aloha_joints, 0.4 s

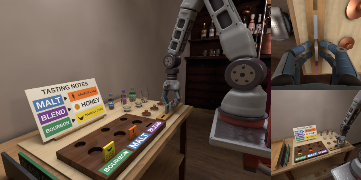R joints 14 18 142 0 20 -12, 623 -81 57, 0 0 -100, 100 -4 0, 20, tips 18 -18 147, 18 18 147, -18 18 147, -18 -18 147. Torso joints 378. Base. Camera 361 754 336, 51 -84 -21, -86 -51 -3
[0.240, 0.319, 2.471, -0.002, 0.349, -0.203, 0.16, 0.018, -0.018, 0.147, 0.018, 0.018, 0.147, -0.018, 0.018, 0.147, -0.018, -0.018, 0.147, 0.378, 0.000, 0.000, 0.000]

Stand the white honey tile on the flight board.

[0.240, 0.319, 2.471, -0.002, 0.349, -0.203, 0.09, 0.018, -0.013, 0.147, 0.018, 0.012, 0.147, -0.018, 0.012, 0.147, -0.018, -0.012, 0.147, 0.378, 0.000, 0.000, 0.000]
